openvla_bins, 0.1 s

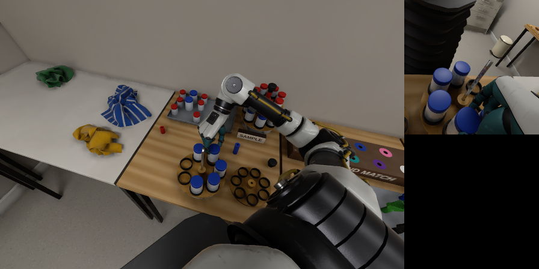R 44 49 598, 10 75 66, -78 47 -42, 22, tips 15 20 124, 15 71 125, 7 44 64, -10 42 56, -22 42 51. Base. Head -37 48. Camera 630, 3 -63 -78

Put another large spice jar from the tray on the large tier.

127 128 129 128 128 128 20 128 128 128 128 128 128 128 128 128 128 128 128 128 128 128 128 128 128 128 128
